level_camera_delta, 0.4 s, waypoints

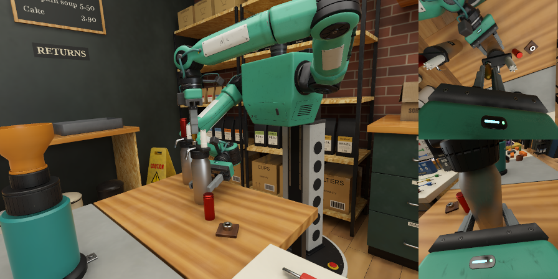R -42 269 682, -53 25 -81, -84 0 55, 60. L -52 93 708, -1 100 0, 17 0 -98, 16. Base. Camera 323, -1 18 98, 100 6 0

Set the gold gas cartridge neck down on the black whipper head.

R500500499500500500489 L501507500500483500484 B500500500
